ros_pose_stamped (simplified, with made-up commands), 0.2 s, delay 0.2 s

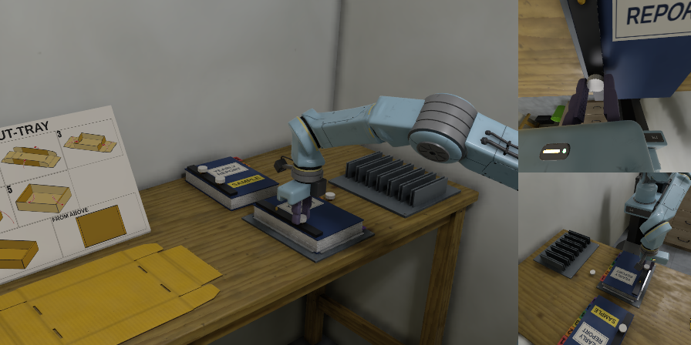R 698 207 868, 0 1 -100, 14 -99 -1, 23. Base. Camera -178 1120 1531, 68 -60 -41, -65 -76 3
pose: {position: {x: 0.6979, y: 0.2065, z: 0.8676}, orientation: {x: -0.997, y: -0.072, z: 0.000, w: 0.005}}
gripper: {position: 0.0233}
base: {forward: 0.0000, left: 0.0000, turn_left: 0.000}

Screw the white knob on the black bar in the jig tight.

pose: {position: {x: 0.7081, y: 0.2064, z: 0.8667}, orientation: {x: -0.930, y: -0.368, z: 0.000, w: 0.001}}
gripper: {position: 0.0384}
base: {forward: 0.0000, left: -0.0001, turn_left: -0.001}
